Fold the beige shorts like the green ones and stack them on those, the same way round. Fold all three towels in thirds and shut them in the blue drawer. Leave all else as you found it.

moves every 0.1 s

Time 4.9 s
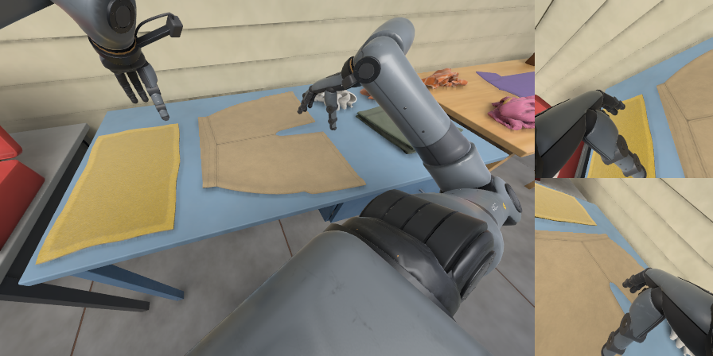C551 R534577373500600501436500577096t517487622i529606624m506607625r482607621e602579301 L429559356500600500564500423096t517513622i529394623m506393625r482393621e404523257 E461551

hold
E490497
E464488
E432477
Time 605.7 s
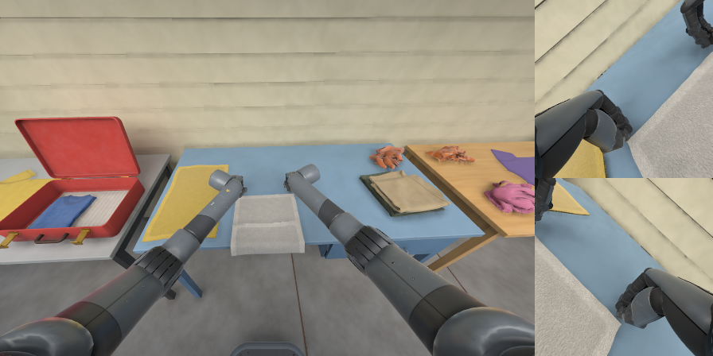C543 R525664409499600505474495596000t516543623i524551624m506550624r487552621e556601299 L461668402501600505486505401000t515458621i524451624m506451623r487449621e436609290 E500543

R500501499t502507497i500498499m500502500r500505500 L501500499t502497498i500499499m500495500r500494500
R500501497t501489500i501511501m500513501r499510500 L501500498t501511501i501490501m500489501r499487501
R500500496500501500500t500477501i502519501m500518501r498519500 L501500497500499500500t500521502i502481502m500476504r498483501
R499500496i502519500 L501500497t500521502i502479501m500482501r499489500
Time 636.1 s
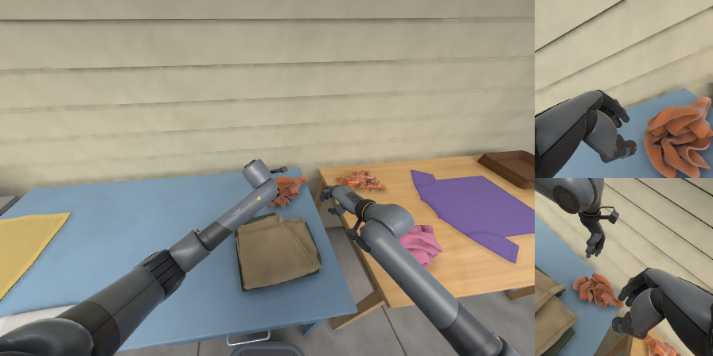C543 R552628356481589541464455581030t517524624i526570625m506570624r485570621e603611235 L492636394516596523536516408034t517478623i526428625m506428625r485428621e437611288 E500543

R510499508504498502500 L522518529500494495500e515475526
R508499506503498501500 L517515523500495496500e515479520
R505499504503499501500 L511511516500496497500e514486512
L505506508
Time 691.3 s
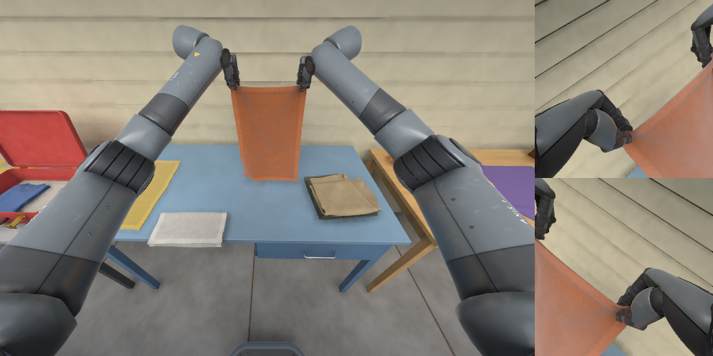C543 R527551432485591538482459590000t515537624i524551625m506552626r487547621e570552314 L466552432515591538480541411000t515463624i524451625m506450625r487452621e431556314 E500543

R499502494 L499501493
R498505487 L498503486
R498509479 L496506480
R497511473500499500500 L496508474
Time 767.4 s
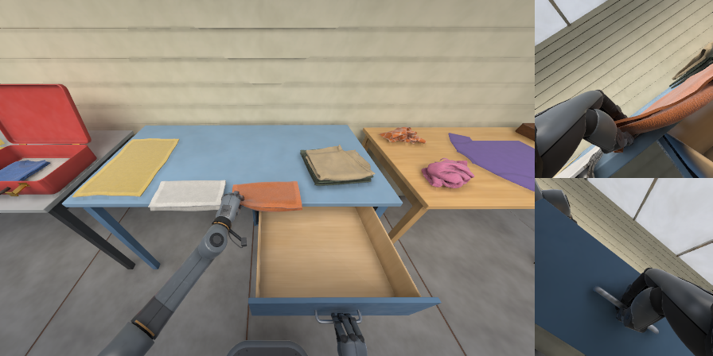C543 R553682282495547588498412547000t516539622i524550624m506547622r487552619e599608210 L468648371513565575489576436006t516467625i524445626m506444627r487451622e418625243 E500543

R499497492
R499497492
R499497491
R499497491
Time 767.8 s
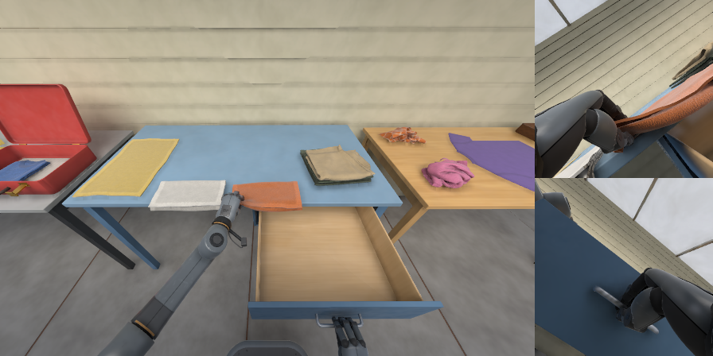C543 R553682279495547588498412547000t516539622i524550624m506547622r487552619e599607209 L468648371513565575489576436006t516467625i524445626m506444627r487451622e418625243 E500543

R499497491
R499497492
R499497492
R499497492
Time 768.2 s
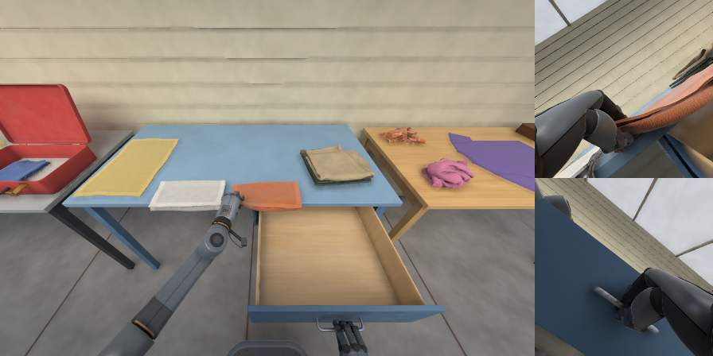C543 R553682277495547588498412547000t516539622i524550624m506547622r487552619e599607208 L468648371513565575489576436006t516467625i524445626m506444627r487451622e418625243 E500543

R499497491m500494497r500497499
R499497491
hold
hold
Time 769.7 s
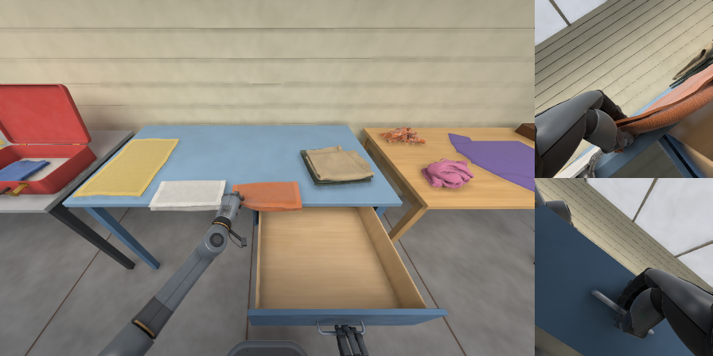C543 R553680271496547588498412547025t517524623i525566625m506566625r486564621e599605206 L469647371513565575489576436006t516467625i524445626m506444627r487451622e418625243 E500543

R500476489498500499500t500482500i502518500m500517500r498519500
R500459492497499499500t500484500i502520500m500516500r499514501
R500451496496499500500t500488500i501516500m500513501r499514500
R499449499496499500500t500493500i501509500r499511500
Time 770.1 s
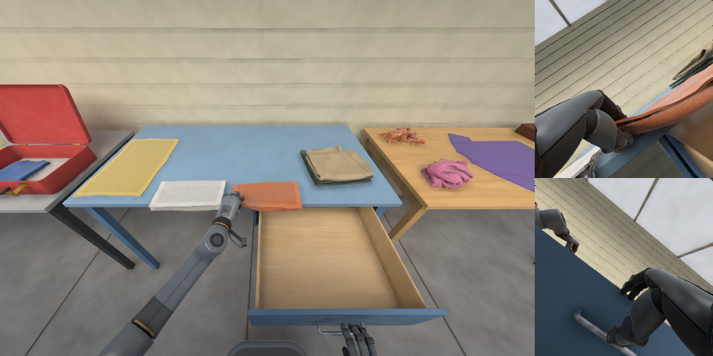C543 R553665268495551586497414551069t517503623i527588625m506588624r484584622e608592202 L469648371513565575489576436006t516467625i524445626m506444627r487451622e418625243 E500543

R499449503496498500500t500499500
R499449507495498500500
R498451514495498500500 Lm500514493
R496455521494498499500
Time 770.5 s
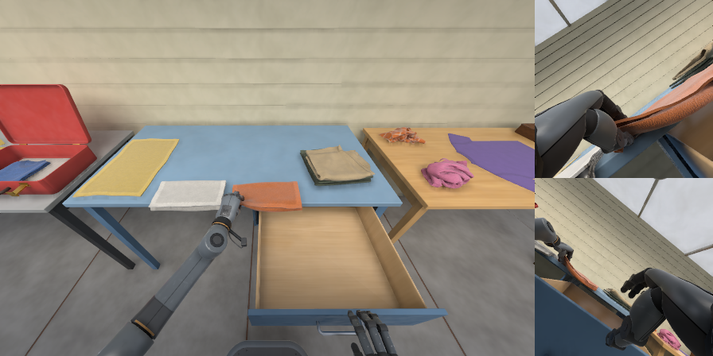C543 R552643271493558581495419558074t517502623i528592625m506592625r483592621e618574206 L469648371513565575489576436006t516467625i524445626m506444627r487451622e418625243 E500543

R492469532494497499500
R488482543495497500500
R486491548496497500500
R486495549496498500500e498519505
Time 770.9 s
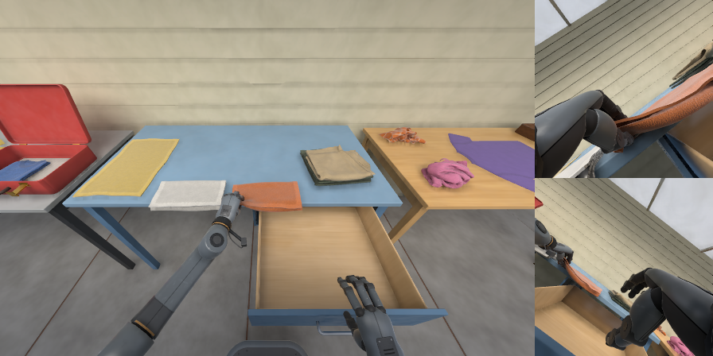C543 R547634287491566575492425565073t517502623i528592625m506592625r483592621e622569213 L469648371513565575489576436006t516467625i524445626m506444627r487451622e418625243 E500543

R485497548497498500500
R485498548497498500500
R485498549497498500500
R486499550497498499500
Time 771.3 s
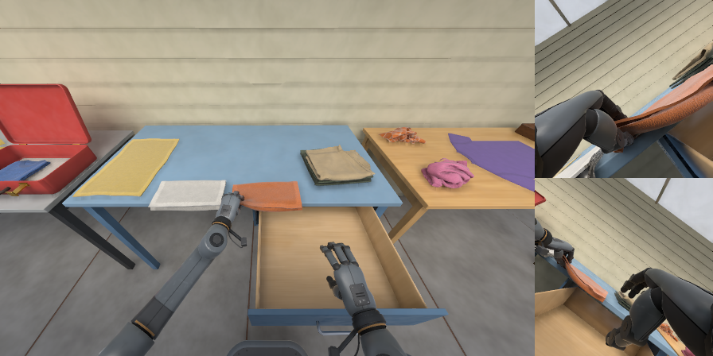C543 R540633308489569571489428569073t517502623i528592625m506592625r483592621e619582216 L469647371513565575489576436006t516467625i524445626m506444627r487451622e419626243 E500543

R486502549
R486505548501499501500e484539525
R486510548502499501500e483536530
R487513548502499500500e481534532
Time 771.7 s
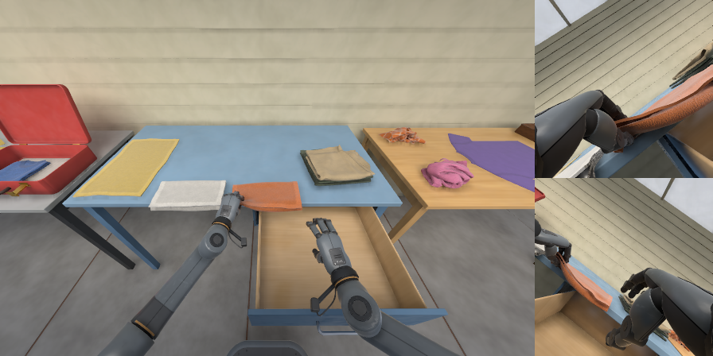C543 R534635329487569571488428568073t517502623i528592625m506592625r483592621e612599226 L469648371513565575489576436006t516467625i524445626m506444627r487451622e418625243 E500543

R487516547502500500500e480531532
R488517545502500501500
R490515536
R493512526501499500500
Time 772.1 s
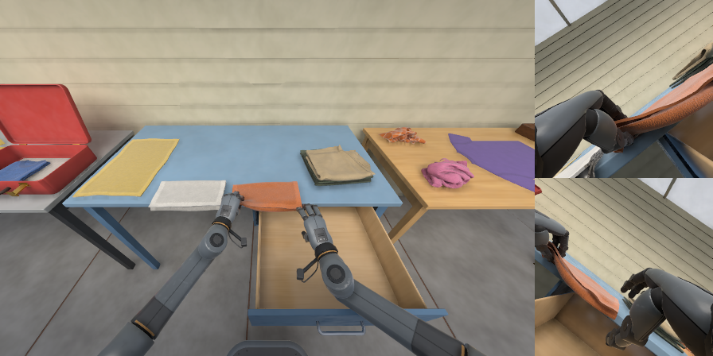C543 R529642347487567573488426566073t517502623i528592625m506592625r483592621e604610238 L469648371513565575489576436006t516467625i524445626m506444627r487451622e419625243 E500543

R496507514
hold
hold
hold
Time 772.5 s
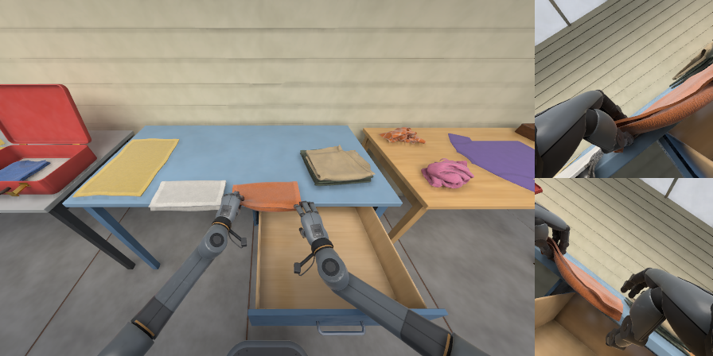C543 R528643351486567573487426566073t517502623i528592625m506592625r483592621e602612241 L469648371513565575489576436006t516467625i524445626m506444627r487451622e418625243 E500543

R499503506501500500500
R498505513502500501500
R496507520503500501500
R495508525503500501500
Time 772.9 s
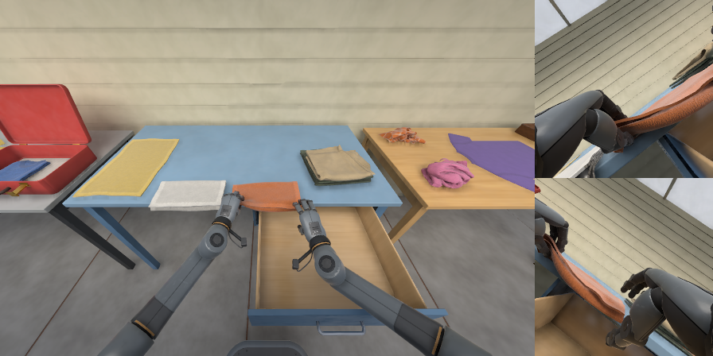C543 R527645356486565575488424564073t517502623i528592625m506592625r483592621e600613245 L469648371513565575489576436006t516467625i524445626m506444627r487451622e418625243 E500543

R495507529503500501500
R496504530503500500500
R497502529
R497501528
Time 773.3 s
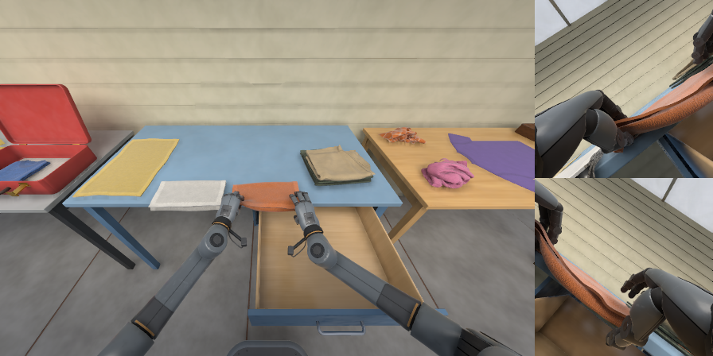C543 R525647369485562577488421561073t517502623i528592625m506592625r483592621e595615255 L469648371513565575489576436006t516467625i524445626m506444627r487451622e419625243 E500543

R497501523
R498500517
R499500508
hold
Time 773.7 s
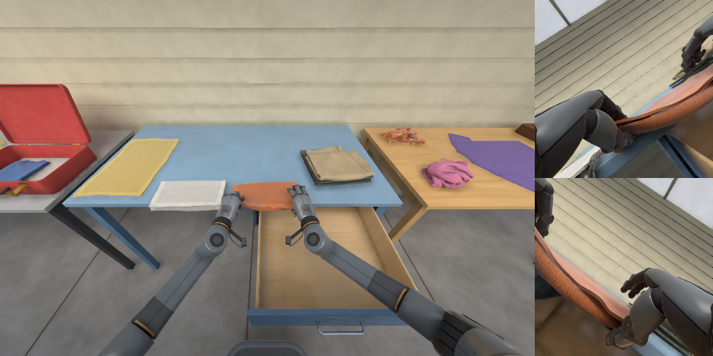C543 R524648376485562577488421561073t517502623i528592625m506592625r483592621e592616261 L469648371513565575489576436006t516467625i524445626m506444627r487451622e419625243 E500543

hold
hold
hold
R500497500t500504500i500498500m500497500r500498500
R500494499t500506500i500496500m500495500r500495500
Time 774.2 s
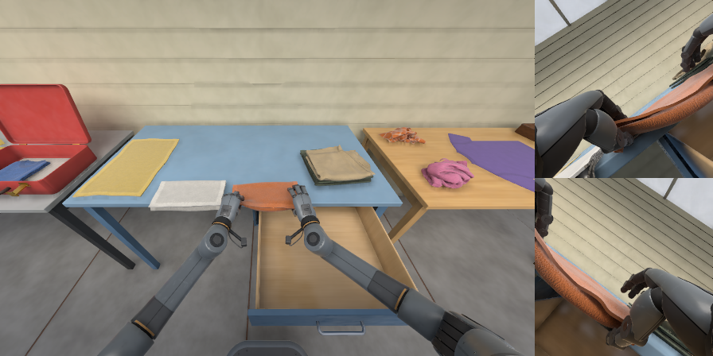C543 R524647376485562577488421561071t517503623i528591625m506591625r483591621e592616261 L469648371513565575489576436006t516467625i524445626m506444627r487451622e418625243 E500543

R500493499499500500500t500506500
R500493499t500506500i500496500m500495500r500495500
R500493499t500505500i500496500m500495500r500495500
R500494499499500500500t500505500i500496500m500495500r500495500
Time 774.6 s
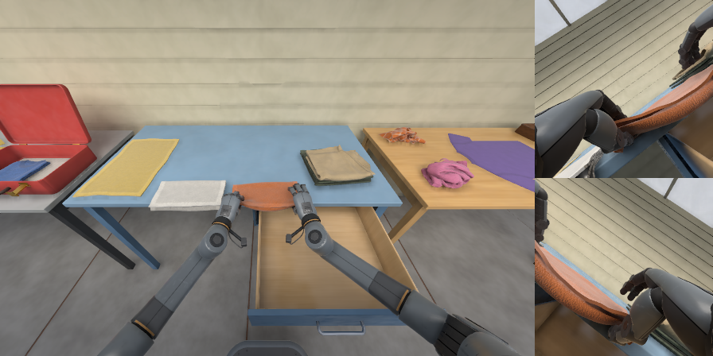C543 R524644376485563576488422562058t517510623i527585625m506584625r484584621e592616259 L469648371513565575489576436006t516467625i524445626m506444627r487451622e418625243 E500543

R500496499t500504500i500496500m500495500r500495500
R500498499t500504500i500496500m500495500r500495500
R500499498499500500500t500504500i500496500m500495500r500495500
Rt500504500i500496500m500495500r500495500
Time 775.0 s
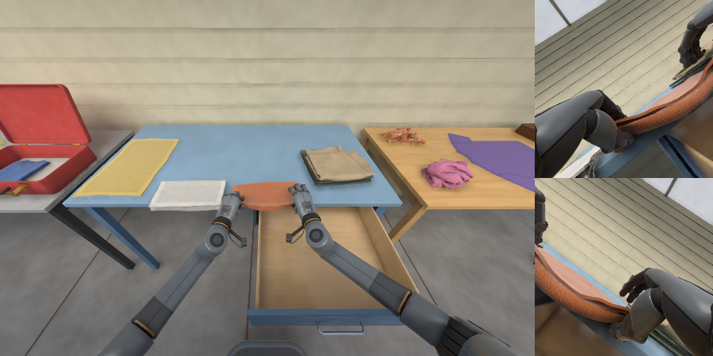C543 R524643375485564575488423563048t517515623i527581625m506578625r485578621e592616259 L469648371513565575489576436006t516467625i524445626m506444627r487451622e418625243 E500543

R501500498t500504500i500495500m500495500r500495500e502498500
R501500498499500500500t500504500i500495500m500495500r500495500e502498500
Ri499495500m500495500r500495500e501500500
R500500498499500499500t500504500i499494500m500494500r500495500
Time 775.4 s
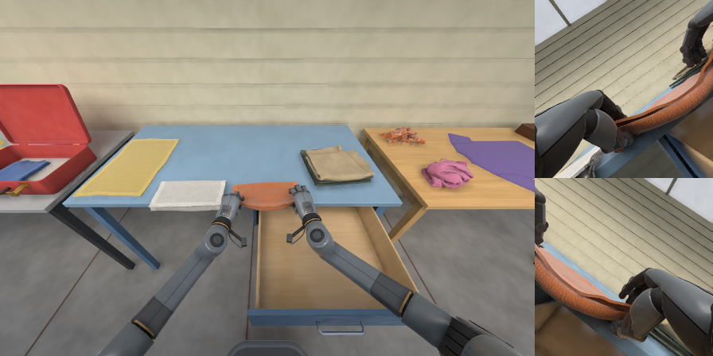C543 R524643374485565575488424564038t517518623i526575625m506572625r485572621e593615258 L469648371513565575489576436006t516467625i524445626m506444627r487451622e418625243 E500543

R500501498i499494500m500494500r500495500
R500502498t499504500i499494500m500494500r500495500
R500502498t499504500i499494500m500494500r500495500
R500502498t500504500i499494500m500494500r500495500
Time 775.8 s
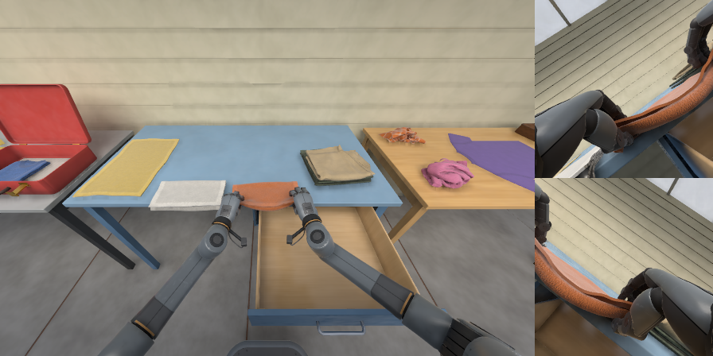C543 R524644374486565574487424564027t517523624i525567625m506565625r486566621e593616258 L469648371513565575489576436006t516467625i524445626m506444627r487451622e418625243 E500543

R501502498t500504500i499494500m500494500r500495500
R501502498t500505500i499494500m500494500r500495500
R500502498t500505500i499493500m500494500r500495500
R500502497499500500500t500505500i499493500m500494500r500494500
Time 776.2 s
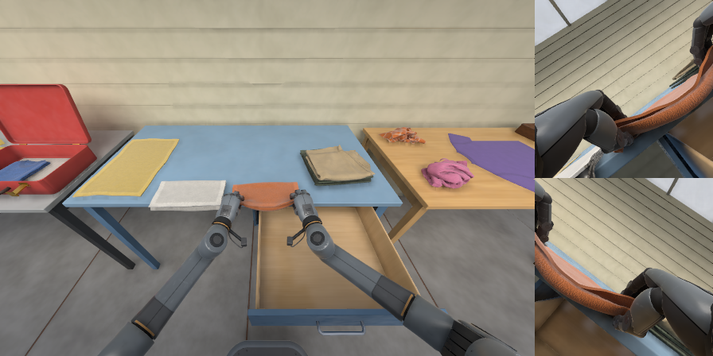C543 R525645373486565574488424564015t517527624i525560625m506558625r486560621e593616257 L469648371513565575489576436006t516467625i524445626m506444627r487451622e418625243 E500543

R500502497t500505500i499493499m500494499r500494500
R500502498t500506500i499493499m500493499r501494500
Rt500507499i499493499m500493499r501494500
Rt500504499m500493499r501494500
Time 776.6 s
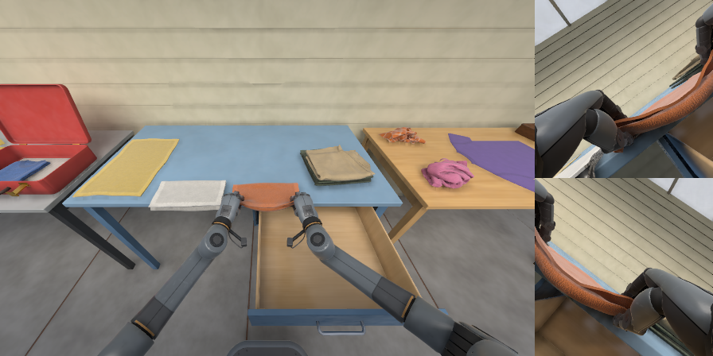C543 R525646372486566574488425565009t517528625i524554625m506553626r487553621e594616257 L469648371513565575489576436006t516467625i524445626m506444627r487451622e419625243 E500543

Ri499493499m500496499r501494500
Rt501512497i500495498m500496498
Rt502523494i499490496m500494497
Rt503533488i499485493m500491495
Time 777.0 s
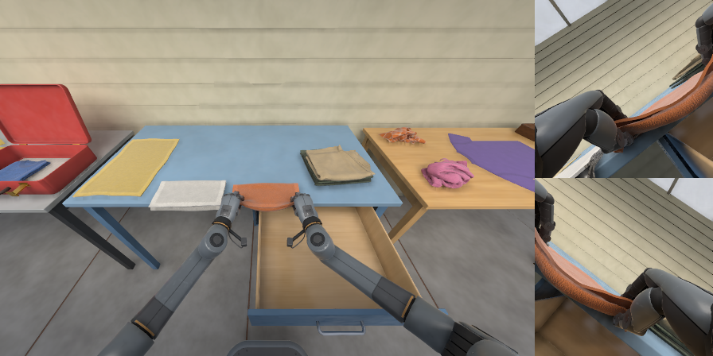C543 R525645372486566574488425565006t517529624i524552625m506552625r487549622e594616257 L469648371513565575489576436006t516467625i524445626m506444627r487451622e419625243 E500543

Rt504534487i499483492r500499499
Rm500490495
hold
Rt504532487i499482492m500489494
R501499500 L500499500
R501493500 L500493500499500500500
R500487500499500500500t504533487 L500486500498500501500
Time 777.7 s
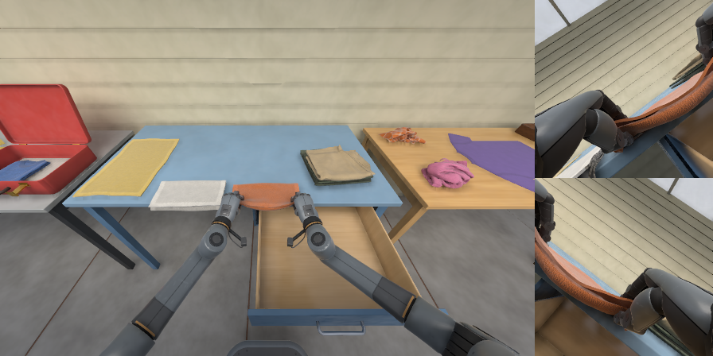C543 R525644372486566574487425565004t517531624i524552625m506552625r487548621e594616256 L469646371513566574489575435006t516467625i524445626m506444627r487451622e421626242 E500543

R501482500498500500500 L499480499e535509485
R501479500498501500500 L499477499e510502495
R501478501498501500500 L500477500499499500500e482495507
R500475501498500499500 L499475500497499501500e465490516
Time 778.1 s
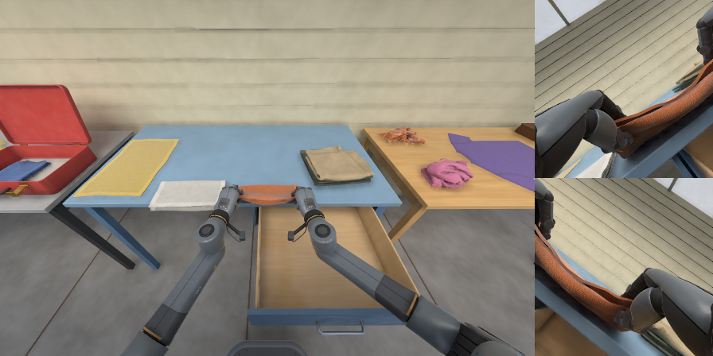C543 R525636372486568572488427567004t517532624i524552625m506552625r487548621e595615256 L468637371512567573489574434006t516467625i524445626m506444627r487451622e425628240 E500543

R501470500497500499500 L500472498496500501500e461486520
R503467496496500499500m500488495 L503469495495500501500
R505467493496500499500e519481508 L505468492495500501500
R507469489496501499500i498481492 L508470488495500501500
